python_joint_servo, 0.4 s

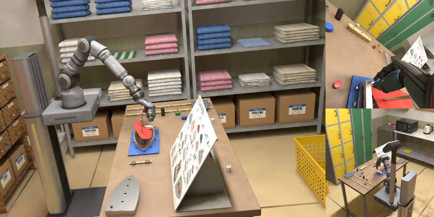R joints 24 35 -8 99 -37 9 41, 514 -290 84, -1 -11 -99, 79 -61 6, 1, tips 12 34 104, 18 47 106, 3 47 105. Torso joints 577. Base. Camera 588 -1821 728, 0 93 -36, 100 -3 -9
arm.servo_j([0.420, 0.603, -0.139, 1.732, -0.639, 0.154, 0.718])
arm.gripper.move(0.001)
arm.move_thumb(0.012, 0.034, 0.104)
arm.move_index(0.018, 0.047, 0.106)
arm.move_middle(0.003, 0.047, 0.105)
torso.move(0.577)
base.move(0.000, 0.000, 0.000)

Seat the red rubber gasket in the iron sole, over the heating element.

arm.servo_j([0.478, 0.475, -0.082, 1.882, -0.799, 0.046, 0.496])
arm.gripper.move(0.056)
arm.move_thumb(0.012, 0.003, 0.104)
arm.move_index(0.017, 0.076, 0.106)
arm.move_middle(0.003, 0.076, 0.105)
